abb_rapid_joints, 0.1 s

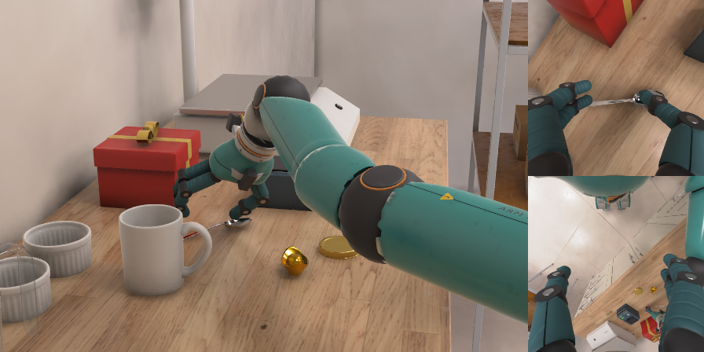R joints 165 41 -70 78 139 -115 0, 304 15 353, 0 0 -100, 0 100 0, 126, tips 0 -75 146, 12 74 147, -12 74 147. L joints 110 42 -57 38 -124 68 -84, 832 267 37, 60 15 -79, -18 -93 -31, 65, tips 0 41 141, 12 -41 142, -12 -41 142. Torso joints 382. Camera -119 778 459, 80 -51 -33, -54 -84 -1
T_ROB_R: MoveAbsJ [165.1,41.3,-69.6,78.2,139.0,-115.0,-0.3], vmax, fine, tool0;
T_ROB_R: g_MoveTo 126.1;
T_ROB_R: Set_thumb [0.0,-74.9,145.6];
T_ROB_R: Set_index [11.5,73.6,146.7];
T_ROB_R: Set_middle [-11.5,73.6,146.7];
T_ROB_L: MoveAbsJ [110.2,41.5,-57.4,38.2,-124.2,67.5,-84.1], vmax, fine, tool0;
T_ROB_L: g_MoveTo 65.3;
T_ROB_L: Set_thumb [0.0,41.4,141.0];
T_ROB_L: Set_index [11.5,-41.0,142.4];
T_ROB_L: Set_middle [-11.5,-41.0,142.4];
Set_torso [381.9];

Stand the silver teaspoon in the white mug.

T_ROB_L: MoveAbsJ [109.3,41.3,-57.6,38.2,-124.4,66.4,-83.7], vmax, fine, tool0;
T_ROB_L: g_MoveTo 65.7;
T_ROB_L: Set_thumb [0.0,41.8,140.8];
T_ROB_L: Set_index [11.5,-40.6,142.4];
T_ROB_L: Set_middle [-11.5,-40.6,142.4];
